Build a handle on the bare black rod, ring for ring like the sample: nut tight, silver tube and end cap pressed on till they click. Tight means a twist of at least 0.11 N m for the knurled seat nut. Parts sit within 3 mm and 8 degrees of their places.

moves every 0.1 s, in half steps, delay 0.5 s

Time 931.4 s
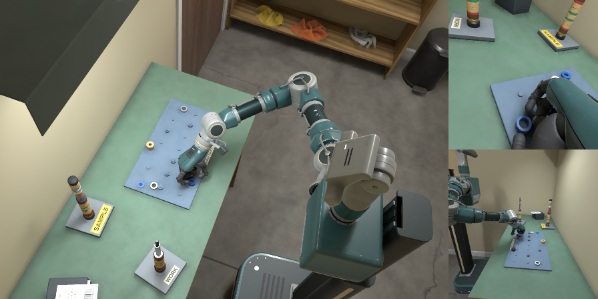C559 R501826415516594470411500455021t517522606i517572608m506544574r490540566l478539559e589762470

Rt500502501i500496501m500500501r500500501
R501500498t500499500i500500499
Rt500502499i500498499m500500498r500500498l500500499
Rt501505498i501495498m500500497r500500497l500500497
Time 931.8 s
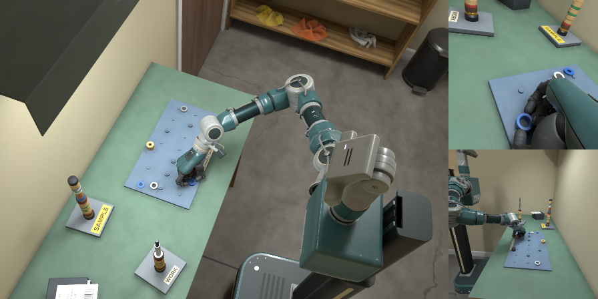C559 R500830415516594470411500455014t517527606i517568607m506544574r490540566l478539559e587764469

Ri501495498m500500497r500500497
R501496496t501506498i501494498m500500497r500500497l501500497
R501488496t500506498m500500497r500500497l501501497
R500476497i501493498m500500497r500500497
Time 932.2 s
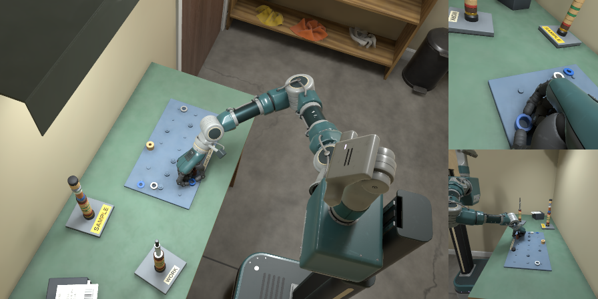C559 R500830415515594470411500455012t517527606i518565607m506543574r490540566l479539559e588764469

R501458498500502500500m500500497r500500497l500500498
R501444493500504500500i501493497m500500497r500501497l500500498
R495430475500508500500e498474506
R486420452500510500500m500500497r500501498l500501498
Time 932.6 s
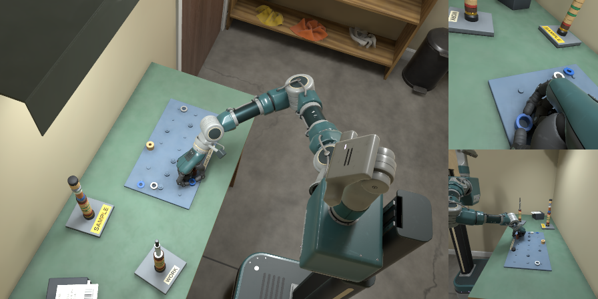C559 R500830415516594470411500455010t518529606i518564608m506544570r490540562l479539556e588764469

R480416434500510500500
R478420424500510500500
R477422421500510500500m500501498r499501499l500501499
R477422421500510500500
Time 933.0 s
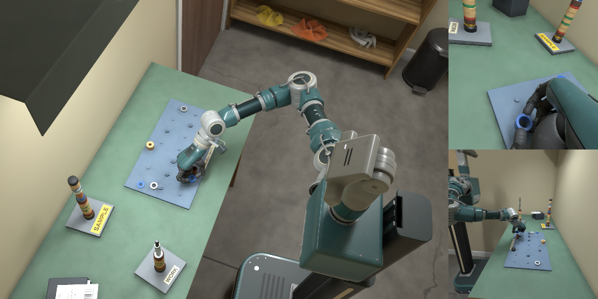C559 R500820414515594469410500457010t518529606i517564608m506544567r490540559l479540553e589761470

R479420422500512500500
R479422422500512500500r500502499l500501500
R479422422500510500500e425478474
R477422421500510500500
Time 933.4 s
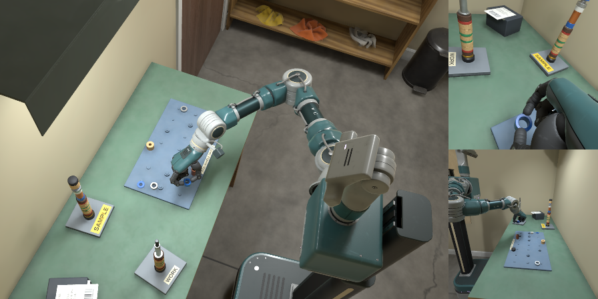C559 R496804401513594468407500464010t518529606i518564608m507544564r490541557l479540552e583758470

R477422421500512500500
R477424421500512500500
R476430417502510501500
R475440411502510501500
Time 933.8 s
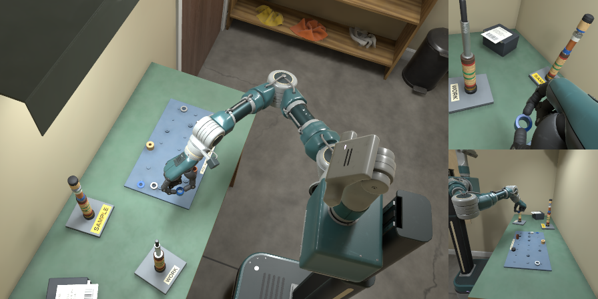C559 R491787385510594467404500471010t518529606i518564608m507545563r490543556l478542551e569757466

R475456409500512500500
R477472413500510500500e436474436
R482486431500508500500
R489494451
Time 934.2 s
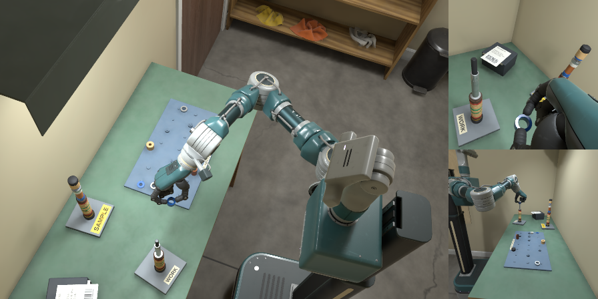C559 R485771369508594467402501479010t518529607i518564608m506545563r490543556l478542551e551751458

R495498475500502503500
hold
hold
hold
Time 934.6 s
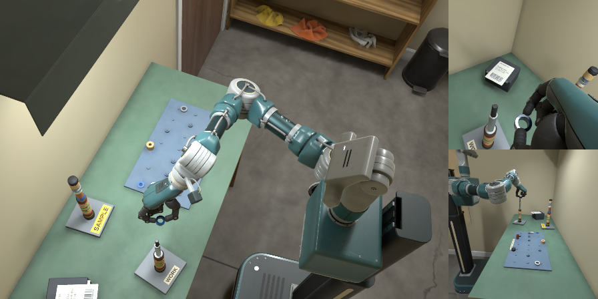C559 R479763351506594466401501486010t518529607i518564608m506545563r490543556l478542551e535745444

R501502483499500494500
R503502469499500489500
R504504461500500487500
R503506466499500489500
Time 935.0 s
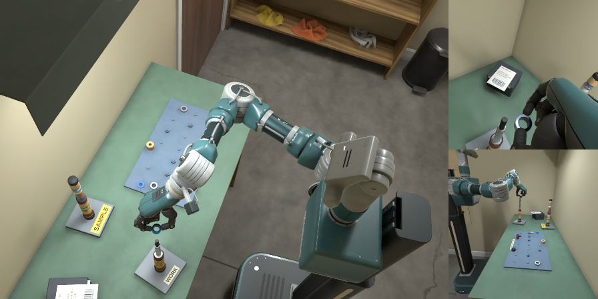C559 R478763347504594467401500488010t518529607i517564608m506545563r490543556l478542551e531743439

R502510478
R502516491
R503524500
R503530500
